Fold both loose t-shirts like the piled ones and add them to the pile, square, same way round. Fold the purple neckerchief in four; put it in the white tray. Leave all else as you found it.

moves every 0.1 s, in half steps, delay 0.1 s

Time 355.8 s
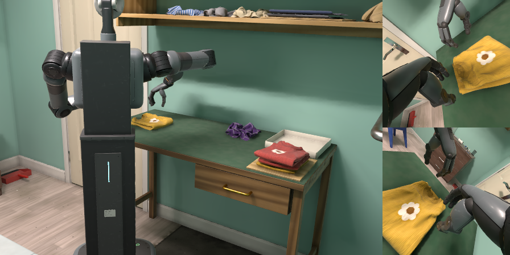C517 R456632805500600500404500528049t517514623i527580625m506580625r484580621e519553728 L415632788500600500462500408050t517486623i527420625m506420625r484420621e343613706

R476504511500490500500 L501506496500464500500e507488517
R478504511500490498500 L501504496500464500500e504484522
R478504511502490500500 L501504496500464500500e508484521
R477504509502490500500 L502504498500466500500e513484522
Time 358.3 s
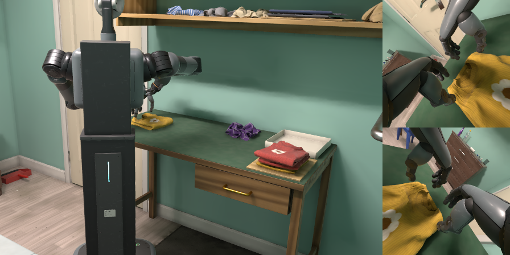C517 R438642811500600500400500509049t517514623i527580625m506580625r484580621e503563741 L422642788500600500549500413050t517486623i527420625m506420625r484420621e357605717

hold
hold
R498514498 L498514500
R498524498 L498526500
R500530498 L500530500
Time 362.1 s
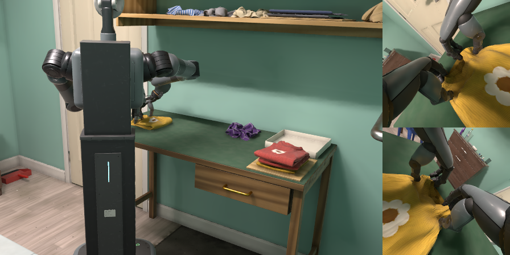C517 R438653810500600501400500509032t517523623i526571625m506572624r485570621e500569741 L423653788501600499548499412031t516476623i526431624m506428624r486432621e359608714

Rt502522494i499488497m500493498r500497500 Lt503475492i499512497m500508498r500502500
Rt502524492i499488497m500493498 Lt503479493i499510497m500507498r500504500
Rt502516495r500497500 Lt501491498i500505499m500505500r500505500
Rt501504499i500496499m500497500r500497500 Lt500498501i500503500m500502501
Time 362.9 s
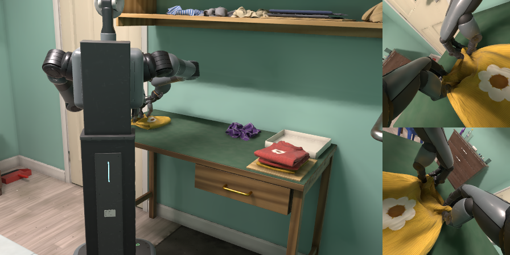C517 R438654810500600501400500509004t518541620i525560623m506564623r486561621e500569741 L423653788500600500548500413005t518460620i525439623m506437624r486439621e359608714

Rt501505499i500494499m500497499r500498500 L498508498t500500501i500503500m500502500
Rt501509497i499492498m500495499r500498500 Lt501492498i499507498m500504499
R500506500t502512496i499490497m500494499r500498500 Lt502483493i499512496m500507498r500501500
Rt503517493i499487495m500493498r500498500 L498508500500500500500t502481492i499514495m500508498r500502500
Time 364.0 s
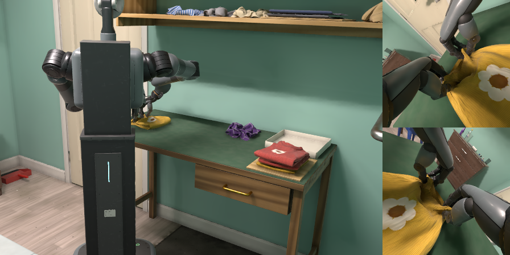C517 R438654810500600501400500509000t517543621i525558624m506560624r487555621e501569741 L423653788500600500548500412001t518458621i525440624m506440624r487444621e359608714

Lt503479490i499517494
hold
Lt503478489m500509496r500502499
Li499518493m500510496
L496510501
hold
Lt503477489r500501500
hold
hold
Lr500501500
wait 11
R500498500 L498500498
R502488500 L500492498
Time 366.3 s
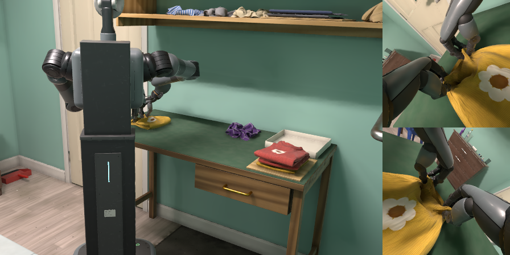C517 R438653810500600501400500509000t517543621i525558624m506560624r487553621e501569741 L423653788500600500548500412001t518458621i525441625m506441625r487446621e359608714

R504482497 L500484498e504492509
R502478498 L502478498
R502478498 L499478496r500501500
R502478498 L501478496
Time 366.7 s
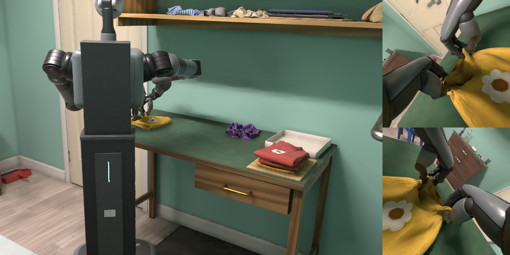C517 R439649810500600500400500509000t517543621i525558624m506560624r487553621e503567740 L423649788500600500548500413001t518458621i525441625m506442624r487447621e358607715

R502478498 L501478496
R502476498t504522489 L502478498
R502478498 L502480498
R502480498 L499480496
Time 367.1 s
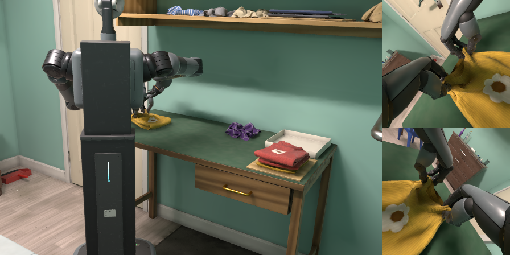C517 R440644810500600500400500509000t517543621i525558624m506560624r487553621e505565739 L424644787500600500549500413001t518458621i525441625m506442624r487447621e358606716

R500488498 L499488496
hold
hold
hold
L498500500
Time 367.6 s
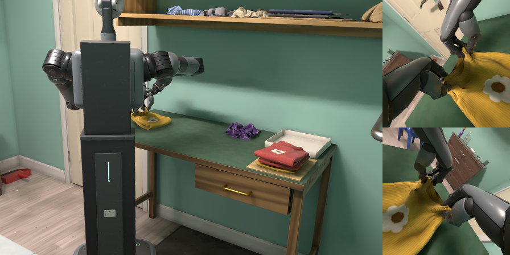C517 R440642810500600500400500509000t517543621i525558624m506560624r487553621e506563739 L424642787500600500548500413001t518458621i525441625m506442624r487447621e358606716

hold
L500500500
hold
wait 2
R505486495 L503488495
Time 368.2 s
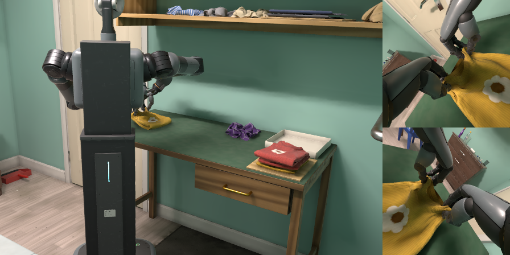C517 R440642810500600500400500509000t517543621i525558624m506560624r487553621e506563739 L424642787500600500548500413001t518458621i525441625m506442624r487447621e359606716

R510474490 L510474490
R514466487e522474487 L514466487
R516466487 L513468485
R514466489 L514468487
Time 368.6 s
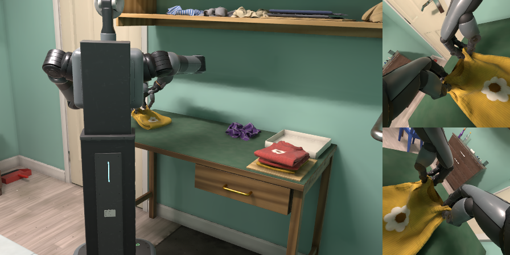C517 R442638808500600500400500509000t517543621i525558624m506560624r487553621e509560737 L426637786500600500549500413001t518458621i525441625m506442624r487447621e360605717

R514468489 L514468487
R514468489 L514468487
R516468487 L516468487e519484513
R515468485 L518468486e514476520
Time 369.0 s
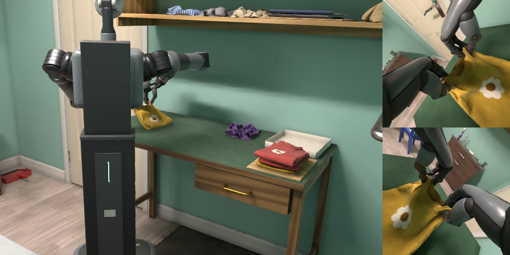C517 R446630806500600500400500509000t517543621i525558624m506560624r487553621e513556734 L430630783500600500549500413001t518458621i525441625m506442624r487447621e363604718

R517468484 L517468484e513470524
R520468486 L517468484e513466524
R519468484 L519468484e515464524
R519468484 L521468484e517464523
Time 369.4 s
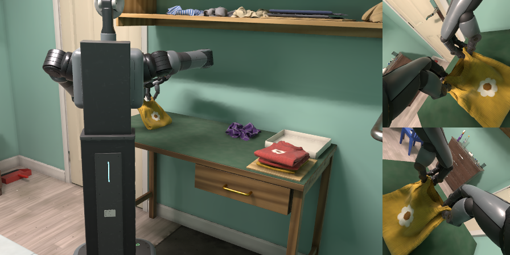C517 R450623803500600500400500509000t517543621i525558624m506560624r487553621e517552730 L434623780500600500548500413001t518458621i525441625m506442624r487447621e364598722

R521468484 L521468482e516464521
R521468484 L521466482e516460521
R519468482 L521466484e513448526
R519468484 L519468484e511434533
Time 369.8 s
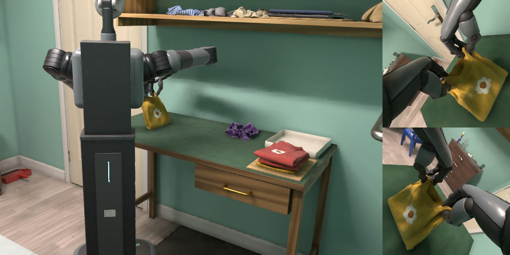C517 R455616799499600500400499509000t517543621i525558624m506560624r487553621e521548725 L439616776500600500548500413001t518458621i525441625m506442624r487447621e366591727

R520470486500500498500 L517470484e510436529
R510482490 L508480490e511458516
R501494496 L501494496
hold
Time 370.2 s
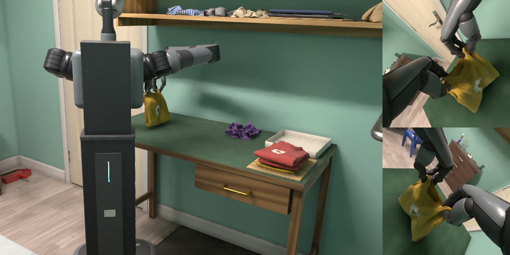C517 R459610796500600500400500509000t517543621i525558624m506560624r487553621e524545721 L443610773500600500548500413001t518458621i525441625m506442624r487447621e366580732

hold
hold
hold
Re505514495
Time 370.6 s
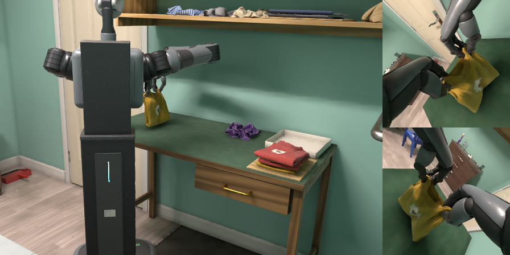C517 R459610796500600500400500509000t517543621i525558624m506560624r487553621e524545721 L443610773500600500548500413001t518458621i525441625m506442624r487447621e366580732

Re507526495
Re509536492
Re507540495
Re507544495
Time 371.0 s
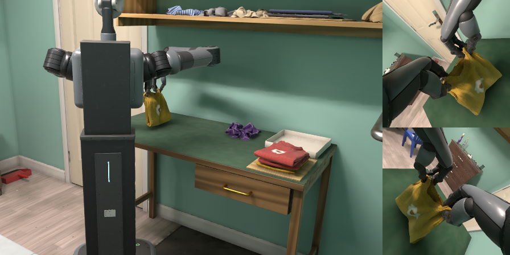C517 R459610796500600500400500509000t517543621i525558624m506560624r487553621e524549721 L443610773500600500548500413001t518458621i525441625m506442624r487447621e366580732

Re505546493 Le510496500
Re503550493
Re501550494
Re499544494
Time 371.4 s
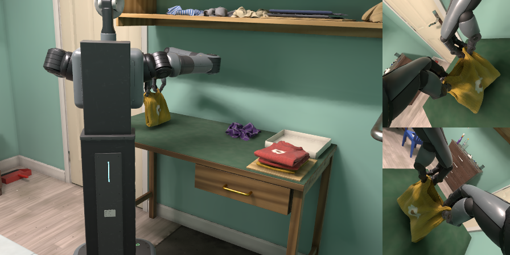C517 R459610796500600500400500509000t517543621i525558624m506560624r487553621e525559720 L443610773500600500548500413001t518458621i525441625m506442624r487447621e366580732

hold
R498500500
hold
hold
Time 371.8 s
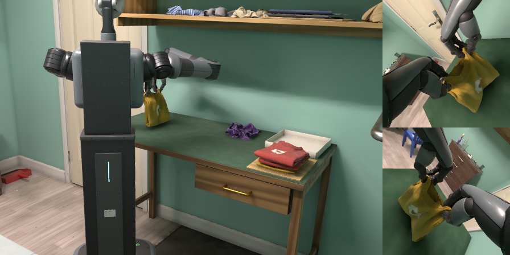C517 R459610796500600500400500509000t517543621i525558624m506560624r487553621e524565720 L443610773500600500548500413001t518458621i525441625m506442624r487447621e366579732

hold
hold
R498496498 L498496498
R498484498e503484495 L498482498e510480500
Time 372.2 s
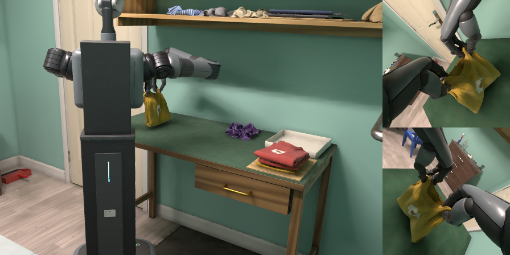C517 R459610796500600500400500509000t517543621i525558624m506560624r487553621e524565720 L443610773500600500548500413001t518458621i525441625m506442624r487447621e366579732

R498466500e503468495 L498466498e510462500
R498454500e502456498 L498454498e512452500
R498450498e504454497 L498450498e512452500
R498452498e503456495 L498452498e512452500
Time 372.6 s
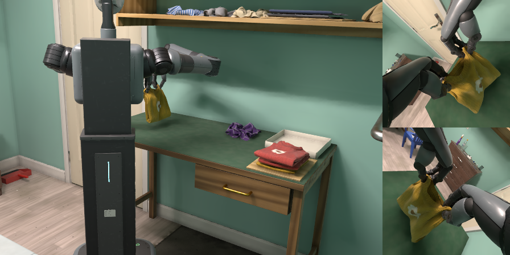C517 R459603796500600500400500509000t517543621i525558624m506560624r487553621e524559720 L443603773500600500548500413001t518458621i525441625m506442624r487447621e366573732

R498462498e503460495 L498462498e510456500
R498478500e503468495 L498480498e508466498
L496494501
hold
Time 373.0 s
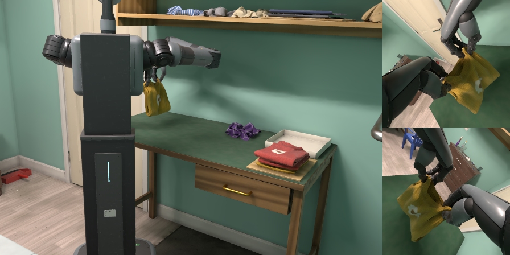C517 R459595796500600500400500509000t517543621i525558624m506560624r487553621e524550720 L443595773500600500548500412001t518458621i525441625m506442624r487447621e366565732

hold
hold
L498500498
R498500498 L500500498
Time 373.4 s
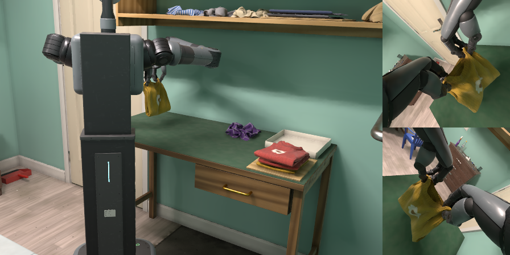C517 R459595796500600500400500509000t517543621i525558624m506560624r487553621e524550720 L443595773500600500548500413001t518458621i525441625m506442624r487447621e366565732

B500500499
B500500495
B500500489
B500500482
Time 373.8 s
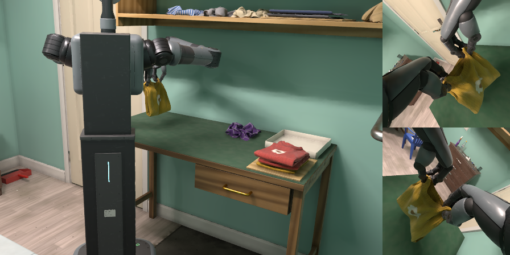C517 R459595796500600500400500509000t517543621i525558624m506560624r487553621e525550720 L443595773500600500548500412001t518458621i525441625m506442624r487447621e366564732

R500500498 B500500476
R502500498500502500500 B500500471
B500500466
B500500461
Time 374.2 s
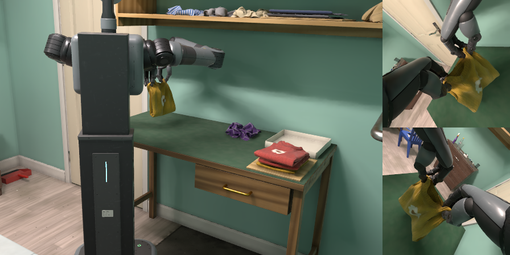C517 R468595793500600500401500516000t517543621i525558624m506560624r487553621e529550712 L451595771500600500543500410001t518458621i525441625m506442624r487447621e372564735

L498500498t502476489 B500500456
Lm500509496 B500500452
R500500498 L500500498i498519492 B500500448
Lm500510496 B500500444
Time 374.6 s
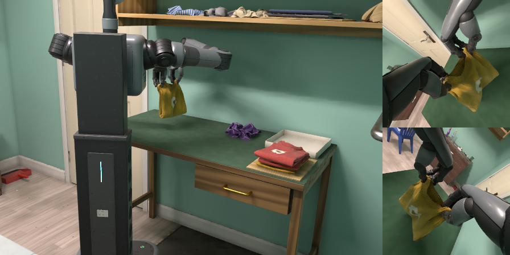C517 R486595785500600500404500528000t517543621i525558624m506560624r487553621e536550697 L466595765500600500531500405001t518458621i525441625m506441624r487447621e383564740

B500500439
Lr500501500 B500500435
L498500498t502476488 B500500431
B500500428
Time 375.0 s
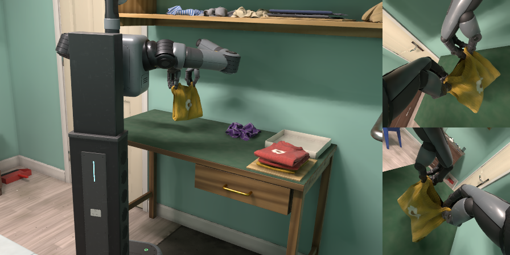C517 R509595770500600500411500545000t517543621i524558624m506560624r487553621e542550674 L486595754500600500513500401000t519458622i525441625m506442625r487447621e400564744

Ri499483493 B500500425
R500500498 B500500422
Rm500490496 B500500419
B500500417
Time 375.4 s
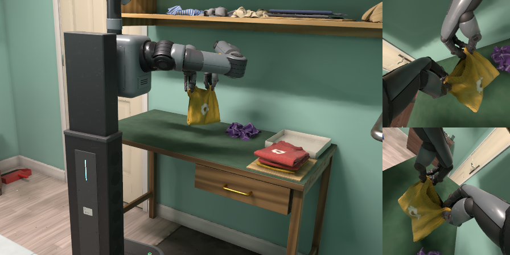C517 R533595746500600500423500563000t516543621i524558624m506560624r487553621e545550645 L507595736500600500491500400000t519458622i525441625m506442625r487448621e421564745

L498500498500502500500 B500500415
Rr500499500 B500500414
B500500411
B500500411
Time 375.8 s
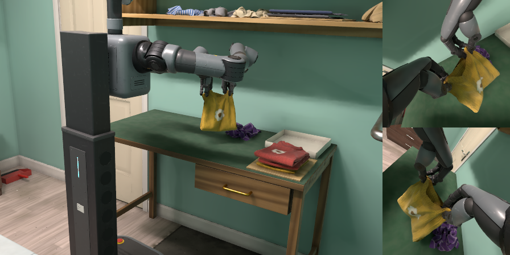C517 R553595714500600499441500581000t516543621i524558624m506560625r487553621e539549612 L525595711500600499466499406000t519458622i525441625m506442625r487448621e444564739

B500500411
Ri499483493 B500500411
B500500412
L498502509 B500500413
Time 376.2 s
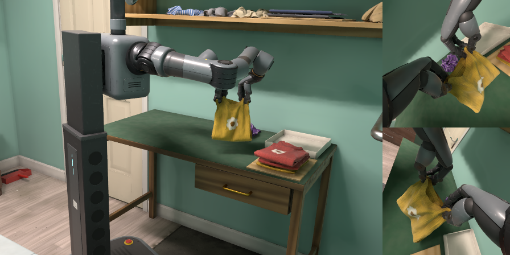C517 R565595673500600500464500593000t516543621i524557624m506560625r487552621e525549580 L537595677500600500443500418000t519458622i525441625m506442625r487448621e467564728

B500500414
B500500415
B501500417
B500500419
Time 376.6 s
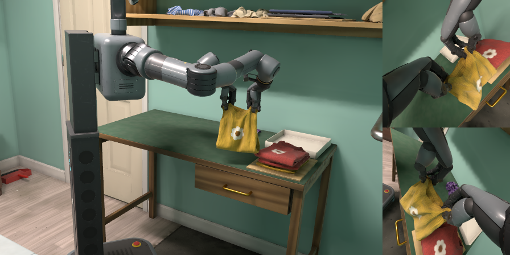C517 R566596635500600500489500599000t515543621i524557624m506560625r487552621e504550555 L541595646499600500424500435000t519458622i525441625m506442625r487448621e484564713

B500500421
B500500424
B500500428
B500500431
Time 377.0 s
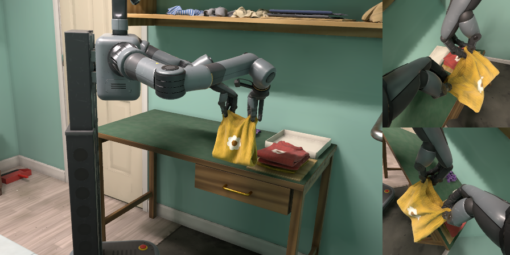C517 R559595600500600500512500599000t515543621i524557624m506560625r487552621e479549536 L536595617499600500411500455000t519458622i525441625m506442625r487448621e497564693

R497498505 B500500435
B500500438
L502500508 B500500443
B500500448
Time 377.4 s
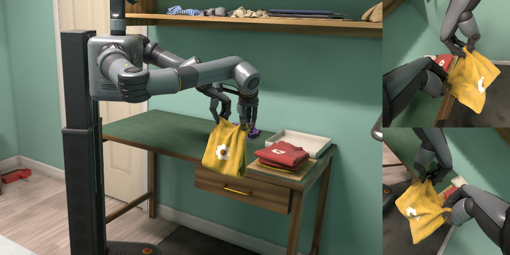C517 R545595572500600500532500595000t515543621i524557624m506560625r487552621e455549526 L526595592500600501404500473000t519458622i525441625m506442625r487448621e504564676

L502500508 B500500452
B500500457
B500500462
B500500467
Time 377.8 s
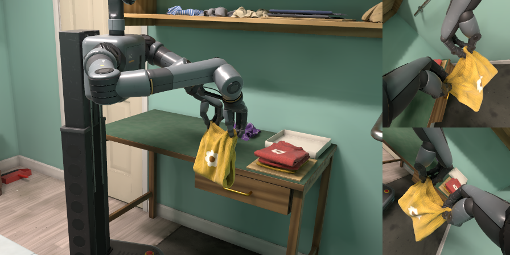C517 R533595554500600500545500589000t515543621i524557624m506560625r487552621e437550521 L517595577500600500401500488000t520458622i525441625m506442625r487448621e507564663

R499500504 L499500504 B500500472
B500500477
R498498502 B500500483
R498498502 L496498503 B500500488
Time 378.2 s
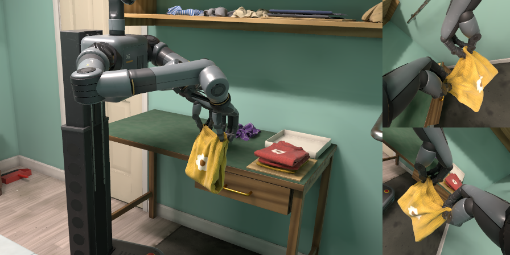C517 R525595544500600500553500585000t515543621i524557624m506560625r487552621e425549519 L511595569500600500400500496000t520458622i525441625m506442625r487448621e508564655

Rt505523489 B500500494
B503500498
B512500500
L500502502500498500500 B525500500
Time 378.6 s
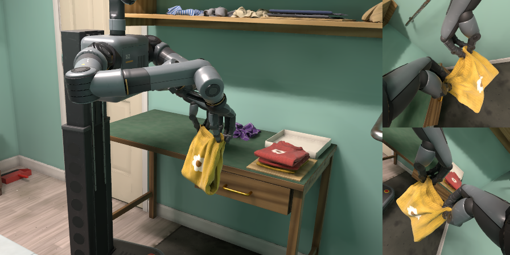C517 R522595542500600500555500584000t515543621i524557624m506560625r487552621e423549519 L509595566500600500400500499000t520458622i525441625m506442625r487448621e508564652

B537500500
B547500500
B554500501
B559500501
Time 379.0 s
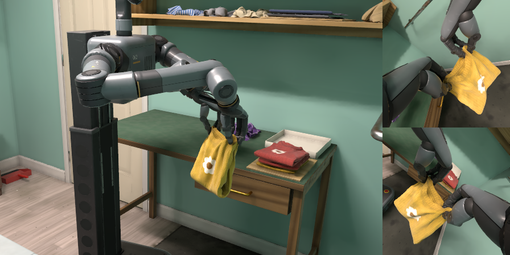C517 R534595536501600500555499584000t515543621i524557624m506560625r487552621e437550514 L521595561501600501400501498000t520458622i525441625m506442625r487448621e522564648

B560500501
B558500500
L494500491 B553500499
B546500499
